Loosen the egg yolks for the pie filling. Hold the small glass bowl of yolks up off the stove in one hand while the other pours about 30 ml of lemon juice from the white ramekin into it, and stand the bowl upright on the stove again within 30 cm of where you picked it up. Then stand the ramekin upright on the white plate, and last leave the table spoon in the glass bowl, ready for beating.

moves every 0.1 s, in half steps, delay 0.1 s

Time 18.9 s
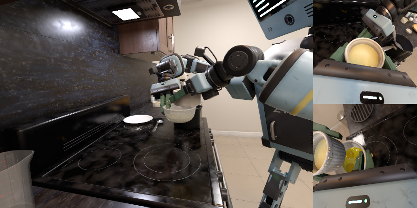C511 R507535383492573432409522535007e546485488 L519520379442548566575500566089e603529296

hold
hold
hold
hold
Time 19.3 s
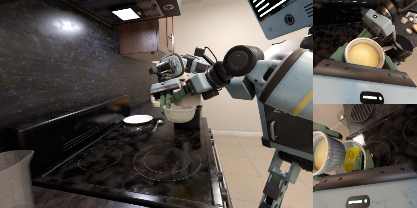C511 R507535383492573432409522535007e546485488 L519520379442548566575500566089e603529296

hold
hold
hold
hold
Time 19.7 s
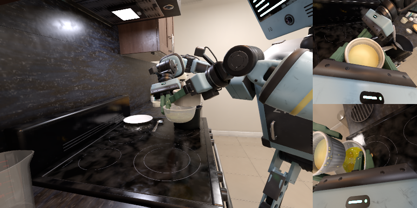C511 R507535383492573432409522535007e546485488 L519520378442548566575500566089e603529296

hold
hold
hold
hold
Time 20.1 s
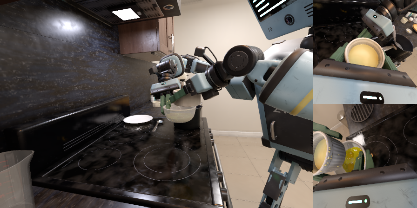C511 R507535383492573432409522535007e546485488 L519520378442548566575500566089e603529296

hold
hold
hold
hold
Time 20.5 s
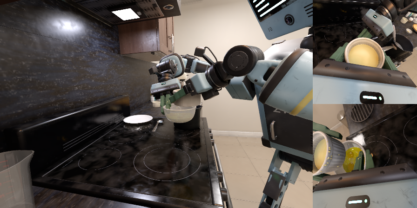C511 R507535383492573432409522535007e546485488 L519520378442548566575500566089e603529296

hold
hold
hold
hold
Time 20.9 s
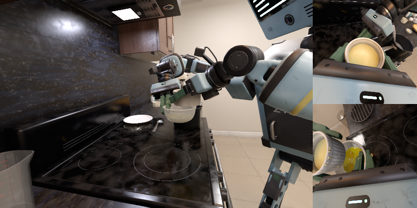C511 R507535383492573432409522535007e546485488 L519520378442548566575500566089e603529296

hold
hold
hold
hold
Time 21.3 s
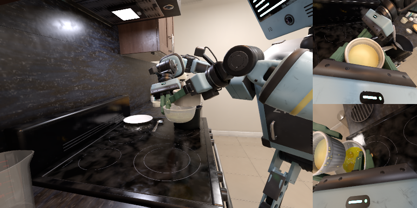C511 R507535383492573432409522535007e546485488 L519520379442548566575500566089e603529296

hold
hold
hold
hold
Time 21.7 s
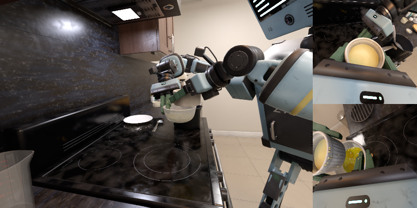C511 R507535383492573432409522535007e546485488 L519520379442548566575500566089e603529296

hold
hold
hold
hold
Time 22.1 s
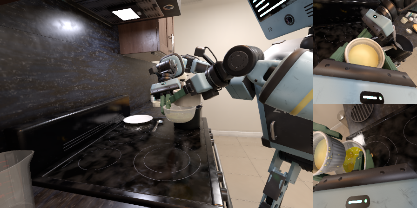C511 R507535383492573432409522535007e546485488 L519520379442548566575500566089e603529296

hold
hold
hold
hold
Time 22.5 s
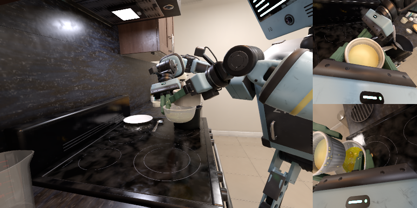C511 R507535383492573432409522535007e546485488 L519520378442548566575500566089e603529296

hold
hold
hold
hold
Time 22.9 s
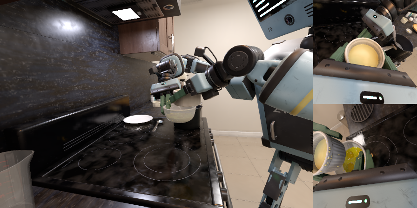C511 R507535383492573432409522535007e546485488 L519520378442548566575500566089e603529296

hold
hold
hold
hold
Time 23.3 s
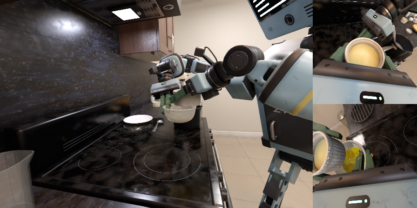C511 R507535383492573432409522535007e546485488 L519520378442548566575500566089e603529296

hold
hold
hold
hold
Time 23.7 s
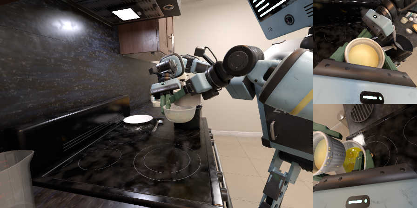C511 R507535383492573432409522535007e546485488 L519520379442548566575500566089e603529296

hold
hold
hold
hold
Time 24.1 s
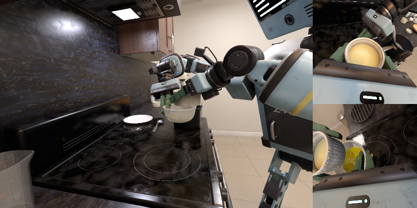C511 R507535383492573432409522535007e546485488 L519520378442548566575500566089e603529296

hold
hold
hold
hold
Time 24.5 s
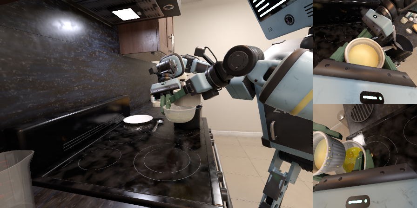C511 R507535383492573432409522535007e546485488 L519520378442548566575500566089e603529296

hold
hold
hold
hold
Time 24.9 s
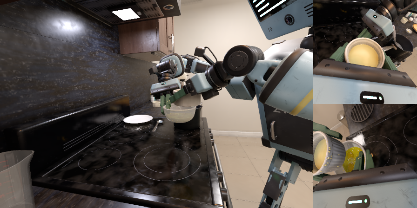C511 R507535383492573432409522535007e546485488 L519520379442548566575500566089e603529296

hold
hold
hold
hold
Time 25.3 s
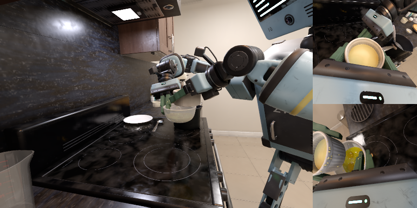C511 R507535383492573432409522535007e546485488 L519520379442548566575500566089e603529296

hold
hold
hold
hold
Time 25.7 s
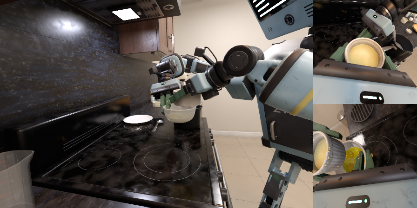C511 R507535383492573432409522535007e546485488 L519520378442548566575500566089e603529296

hold
hold
hold
hold
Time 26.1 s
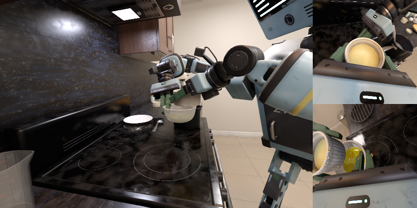C511 R507535383492573432409522535007e546485488 L519520378442548566575500566089e603529296

hold
hold
hold
hold
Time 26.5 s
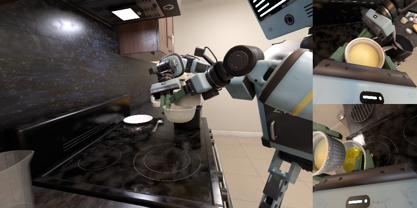C511 R507535383492573432409522535007e546485488 L519520379442548566575500566089e603529296

hold
hold
hold
hold
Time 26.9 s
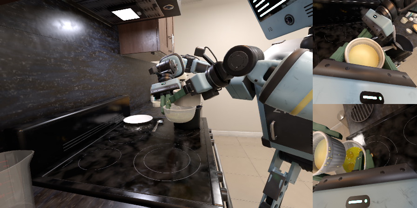C511 R507535383492573432409522535007e546485488 L519520378442548566575500566089e603529296

hold
hold
hold
hold
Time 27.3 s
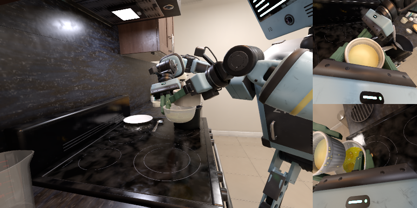C511 R507535383492573432409522535007e546485488 L519520379442548566575500566089e603529296

hold
hold
hold
hold
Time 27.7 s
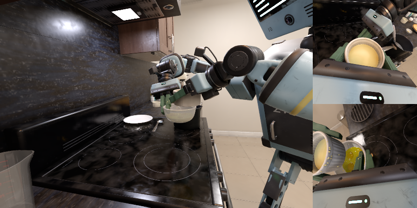C511 R507535383492573432409522535007e546485488 L519520378442548566575500566089e603529296

hold
hold
hold
hold
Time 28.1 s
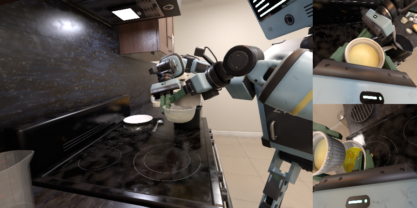C511 R507535383492573432409522535007e546485488 L519520379442548566575500566089e603529296

hold
hold
hold
hold
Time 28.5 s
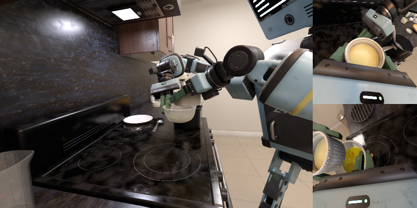C511 R507535383492573432409522535007e546485488 L519520379442548566575500566089e603529296

hold
hold
hold
hold
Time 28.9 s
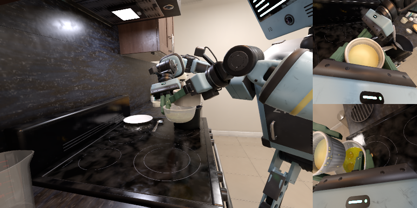C511 R507535383492573432409522535007e546485488 L519520378442548566575500566089e603529296

hold
hold
R493500505 L504496497
R485502510500502500500 L507492493
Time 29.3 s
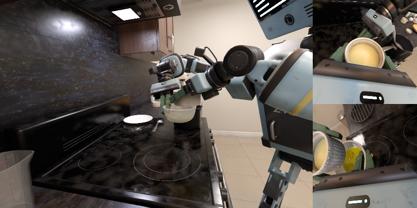C511 R507535383492573432409522535007e546485488 L519520379442548566575500566089e603529296

R472506517500506500500 L510486487
R457512525500508500500 L512484483
R441516535500512498500 L510502483
R432522544500514498500 L504528484500498500500
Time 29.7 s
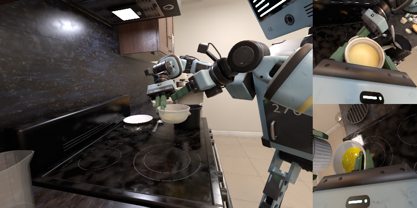C511 R500536386489573433410521538007e546486489 L521517376442548566575500566089e604528294

R427524551500516500500 L495550489
R428524555500516500500 L489560495
R432522558498518500500 L486566498
R436526562498520500500 L486568498
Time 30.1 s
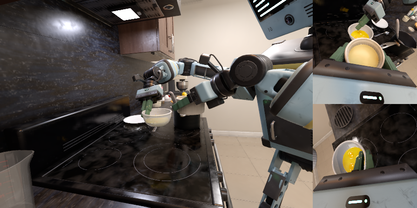C511 R485541397482573435415522548007e546490490 L520527374442548566575500566089e607534292

R439528565500520500500 L488568498500498500500
R443528567500520500500e500526512 L488566498
R447528570500520500500 L488566498
R450530574500520500500 L490566499
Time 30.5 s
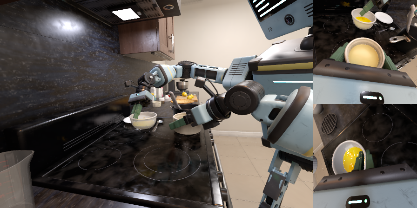C511 R471548411472573438423522560007e546495492 L517542373441548565574500567089e609542294

R454530575500520500500 L488566498
R454528577500522500500 L488562498
R454530575500522500500 L492556499
R456530573498520500500 L494548497
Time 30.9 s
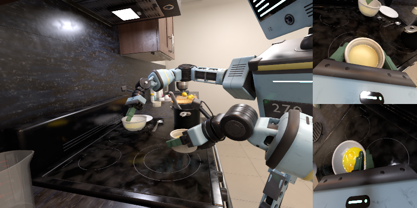C511 R460555427463573443433521571007e547499495 L514557373441548565574500567089e611549296

R462530564498518500500 L498540500
R471532551500514500500 L500534500
R484534528500508500500 L500524500
R495534509 L500518498
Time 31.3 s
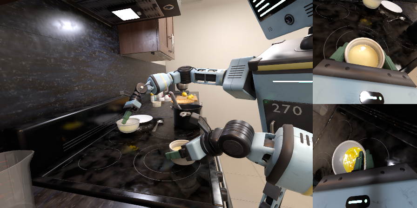C511 R452562441456573448443522579007e546502495 L513566373441548565574500567089e612553298

R500530502 L502516500
R500522500 L502514500
R500514500 L502510500
R502512498 L500508498
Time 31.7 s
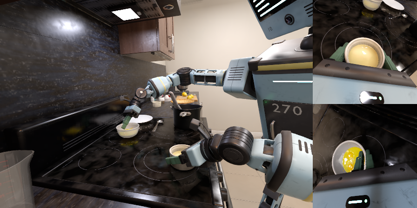C511 R451569442455573449444522580007e545504494 L513570373441548565574500567089e613555299

L500504498
R502504500
hold
hold
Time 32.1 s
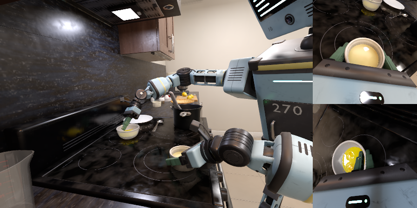C511 R451570442455573448444522580007e545505493 L513571373441548565574500567089e613555299

hold
hold
hold
hold
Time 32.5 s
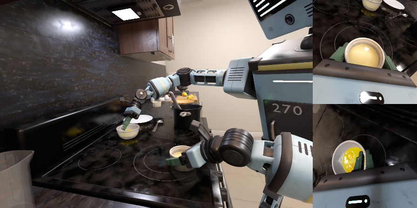C511 R451570442455573448444522580007e545505493 L513571373441548565574500567089e613555299

hold
hold
hold
hold
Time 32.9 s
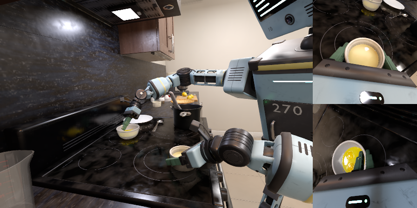C511 R451570442455573448444522580007e545505493 L513571373441548565574500567089e613555299

hold
hold
hold
hold
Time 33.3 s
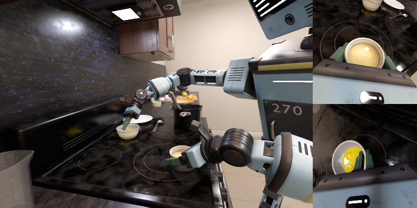C511 R451570442455573448444522580007e545505494 L513571373441548565574500567089e613555299

hold
hold
hold
hold
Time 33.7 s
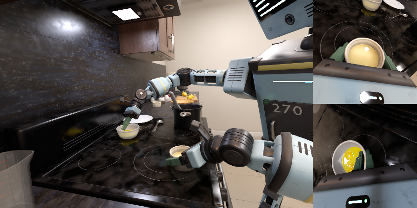C511 R451570442455573448444522580007e545505494 L513571373441548565574500567089e613555299

hold
hold
hold
hold
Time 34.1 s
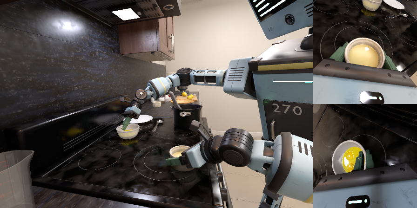C511 R451570442455573448444522580007e545505494 L513571373441548565574500567089e613555299

hold
hold
hold
hold
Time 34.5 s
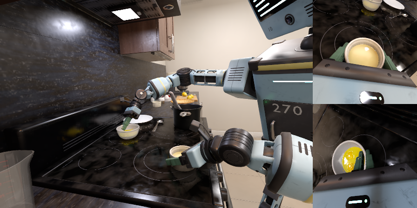C511 R451570442455573448444522580007e545505494 L513571373441548565574500567089e613555299

hold
hold
hold
hold
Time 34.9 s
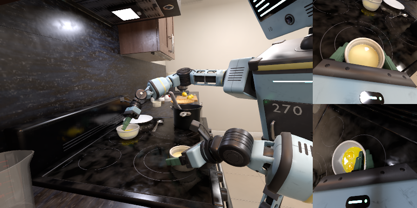C511 R451570442455573448444522580007e545505493 L513571373441548565574500567089e613555299

hold
hold
hold
hold
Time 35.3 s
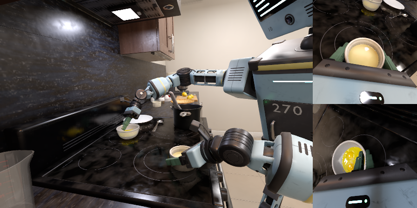C511 R451570442455573448444522580007e545505493 L513571373441548565574500567089e613555299

hold
hold
hold
hold
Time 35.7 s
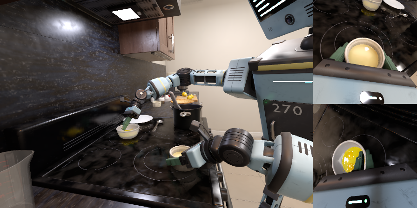C511 R451570442455573448444522580007e545505494 L513571373441548565574500567089e613555299

hold
hold
hold
hold
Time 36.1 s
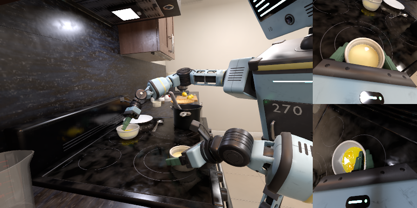C511 R451570442455573448444522580007e545505494 L513571373441548565574500567089e613555299

hold
hold
hold
hold
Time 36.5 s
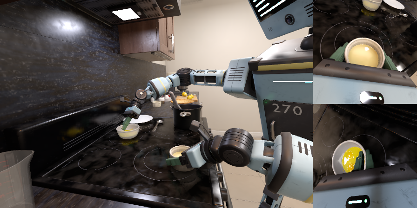C511 R451570442455573448444522580007e545505494 L513571373441548565574500567089e613555299

hold
hold
hold
hold
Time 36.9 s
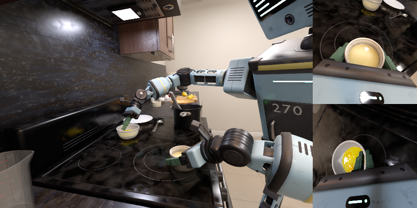C511 R451570442455573448444522580007e545505494 L513571373441548565574500567089e613555299

hold
hold
hold
hold
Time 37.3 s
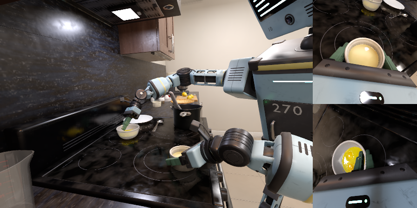C511 R451570442455573448444522580007e545505494 L513571373441548565574500567089e613555299

hold
hold
hold
hold
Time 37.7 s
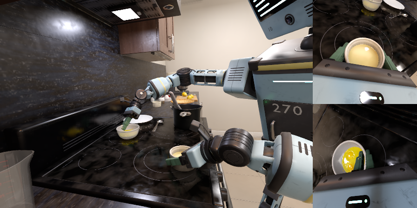C511 R451570442455573448444522580007e545505494 L513571373441548565574500567089e613555299

hold
hold
hold
hold
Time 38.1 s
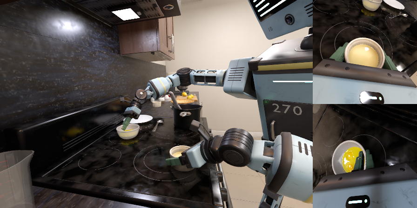C511 R451570442455573448444522580007e545505494 L513571373441548565574500567089e613555299

hold
hold
hold
hold
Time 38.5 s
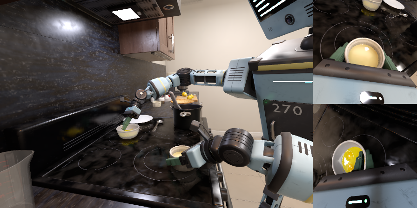C511 R451570442455573448444522580007e545505494 L513571373441548565574500567089e613555299

hold
hold
hold
hold
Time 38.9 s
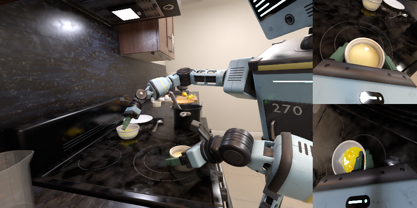C511 R451570442455573448444522580007e545505494 L513571373441548565574500567089e613555299

hold
hold
hold
hold
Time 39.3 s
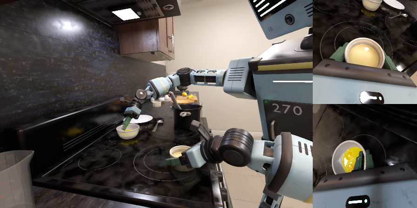C511 R451570442455573448444522580007e545505494 L513571373441548565574500567089e613555299

R500504500502500500525 L500504500500500500521
hold
R500502500500500500500
R500500500
